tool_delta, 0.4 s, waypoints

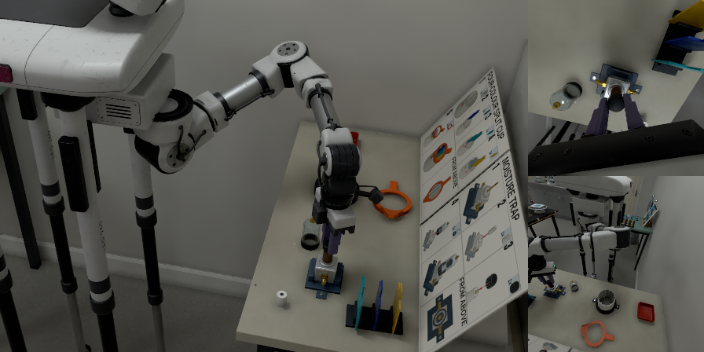R 185 932 1021, 0 100 1, 31 1 -95, 25. Base. Camera 1037, 3 59 80, 100 -4 0

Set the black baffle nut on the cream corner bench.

R500500499500500407475 B500500500
